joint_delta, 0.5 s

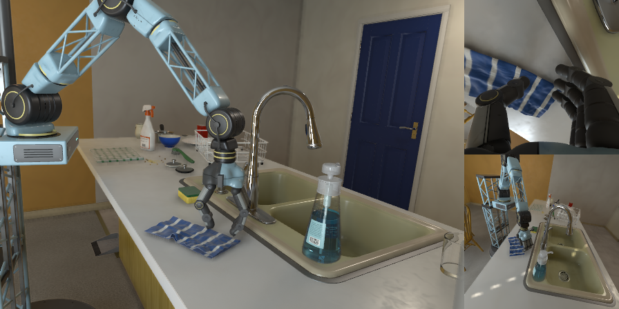R joints 38 45 -4 94 4 40 -18, 609 -474 952, 2 -1 -100, 89 -45 2, 47, tips 0 -36 176, 30 34 178, 0 35 178, -30 34 178. Torso joints 585. Camera 341 -1307 1332, 32 93 -21, 95 -31 5

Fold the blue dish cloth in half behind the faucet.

R460401455576526530624532t500483500i500516500m500516500r500516500
